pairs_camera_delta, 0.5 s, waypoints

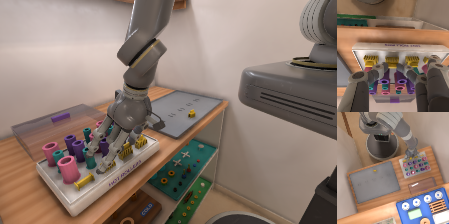R -129 94 493, -27 78 56, -61 31 -73, 19, tips 0 -23 175, 30 102 174, 0 19 178, -30 96 176. Base. Camera 392, -2 -90 -43

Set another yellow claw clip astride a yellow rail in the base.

position x=-8 y=+6 z=+10 rotation rx=-8.7 ry=+2.2 rz=-11.7 grip=-15 thumb thumb_x=+0 thumb_y=+7 thumb_z=-3 index index_x=+0 index_y=+7 index_z=-4 middle middle_x=+0 middle_y=-12 middle_z=-4 ring ring_x=+0 ring_y=+0 ring_z=+0 | base forward=+0 left=+0 turn_left=+0.0
